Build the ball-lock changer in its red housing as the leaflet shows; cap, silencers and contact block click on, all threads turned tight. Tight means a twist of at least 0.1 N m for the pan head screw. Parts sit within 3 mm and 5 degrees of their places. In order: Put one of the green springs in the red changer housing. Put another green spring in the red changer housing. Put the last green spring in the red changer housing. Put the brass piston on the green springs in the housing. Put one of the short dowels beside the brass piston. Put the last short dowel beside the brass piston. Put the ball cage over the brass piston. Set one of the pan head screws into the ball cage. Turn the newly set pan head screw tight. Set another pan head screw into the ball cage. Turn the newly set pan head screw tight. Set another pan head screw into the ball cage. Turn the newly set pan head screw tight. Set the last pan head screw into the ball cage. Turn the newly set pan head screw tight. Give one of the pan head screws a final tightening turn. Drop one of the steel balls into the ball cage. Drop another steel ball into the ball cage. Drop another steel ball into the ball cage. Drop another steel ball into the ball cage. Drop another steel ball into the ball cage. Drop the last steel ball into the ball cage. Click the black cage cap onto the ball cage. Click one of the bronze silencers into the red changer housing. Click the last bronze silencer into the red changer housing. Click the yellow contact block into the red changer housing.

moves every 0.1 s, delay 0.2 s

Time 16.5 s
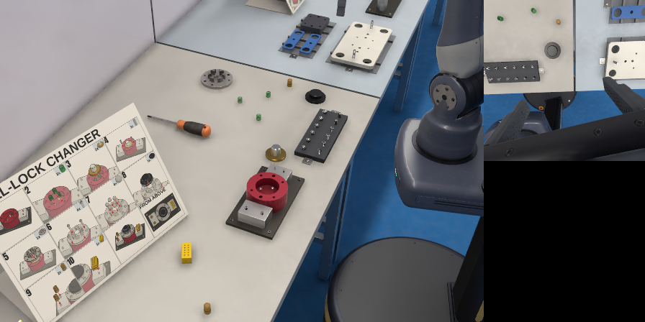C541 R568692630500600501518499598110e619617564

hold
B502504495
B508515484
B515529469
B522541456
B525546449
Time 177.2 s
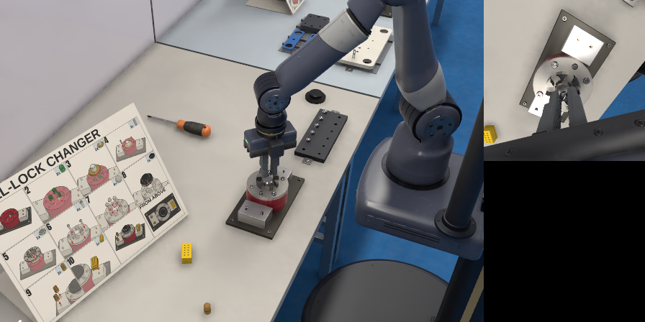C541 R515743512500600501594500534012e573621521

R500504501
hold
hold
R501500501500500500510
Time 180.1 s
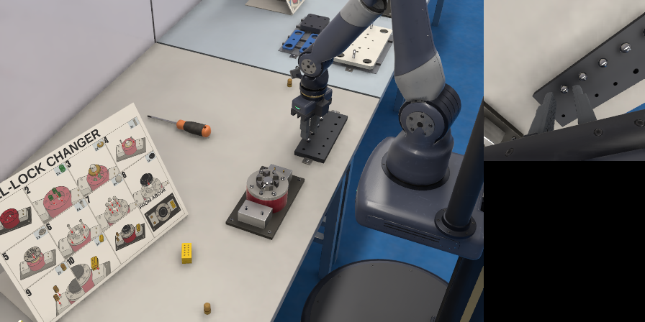C541 R545756568500600501571500571027e577622547

R500519500500500500482
R500515500
hold
hold
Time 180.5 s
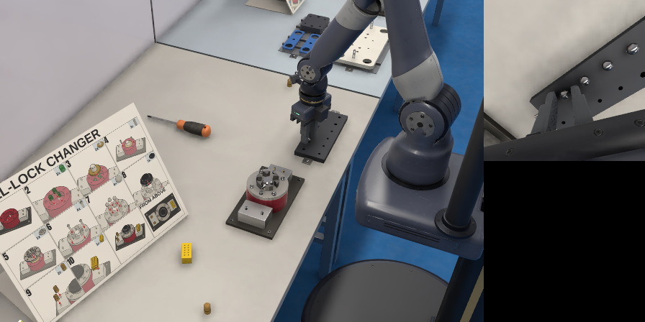C541 R545761568500600501571500571018e573624549

hold
hold
R501490500500500501497
R499479498500500501497
R493470488500500500505
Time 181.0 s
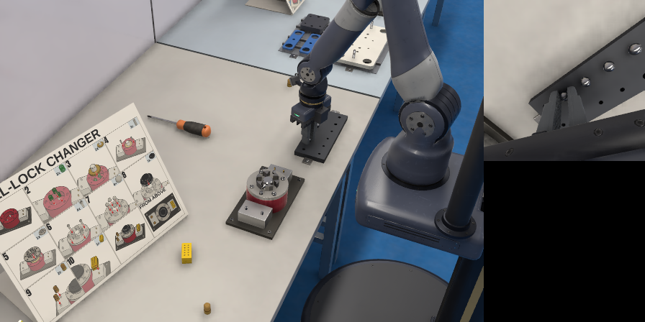C541 R545761568500600501571500571013e572625550

R486468477
R478474465
R473483457
R471489454
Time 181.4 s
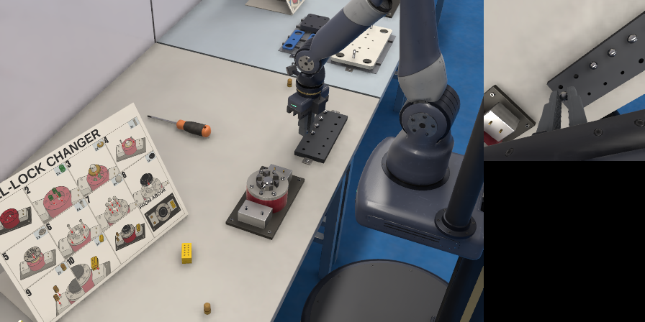C541 R541748561499600502571500571012e581620541

R470492453
R470493452
R470493453
R470493453
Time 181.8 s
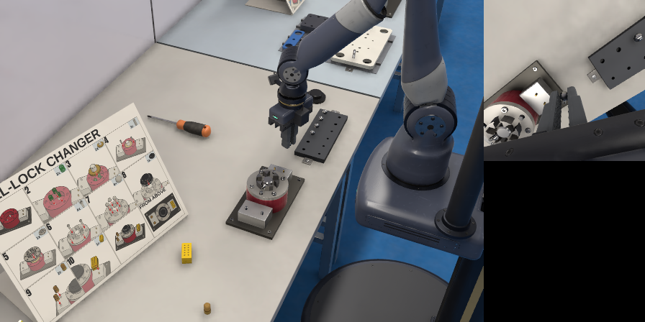C541 R528744541499600502571499571012e580619532

R471495454
R473503457
R477510465
R487511480
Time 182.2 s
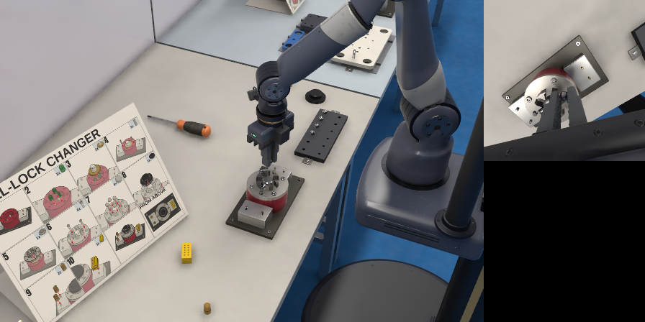C541 R515741520499600501571500571012e574621525

R496508494
R500504500
R501502501
hold
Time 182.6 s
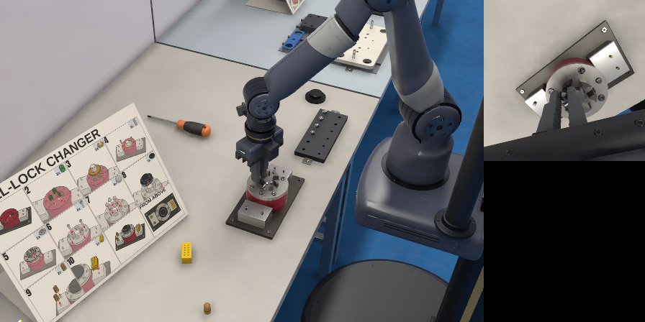C541 R510745513499600500571500571012e567624521

hold
R501500501500500500510
R501500501500500500506
hold
hold
